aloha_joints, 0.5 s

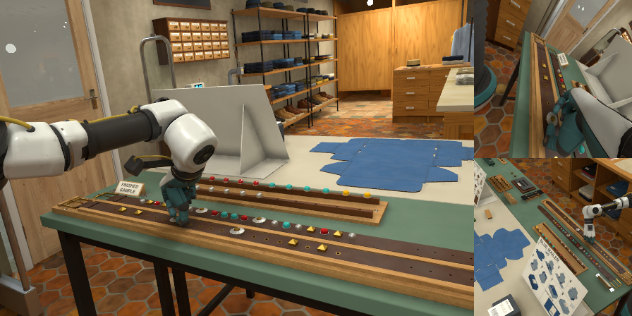R joints 9 54 77 91 -78 -74, 402 -475 21, 3 4 -100, 50 86 5, 12, tips 17 27 107, 18 65 108, 7 43 67, -10 40 60, -21 40 54. Torso joints 418. Base. Camera -116 -975 343, 81 52 -27, 52 -85 -10
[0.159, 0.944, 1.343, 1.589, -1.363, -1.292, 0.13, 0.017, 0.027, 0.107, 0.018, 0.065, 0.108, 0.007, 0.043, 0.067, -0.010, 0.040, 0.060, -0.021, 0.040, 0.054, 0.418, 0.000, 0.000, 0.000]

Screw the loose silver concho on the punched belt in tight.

[-0.236, 1.119, 1.679, 1.421, -0.741, -0.515, 0.00, 0.018, 0.034, 0.104, 0.019, 0.055, 0.103, 0.007, 0.043, 0.064, -0.010, 0.041, 0.057, -0.021, 0.041, 0.051, 0.418, 0.000, 0.000, 0.000]
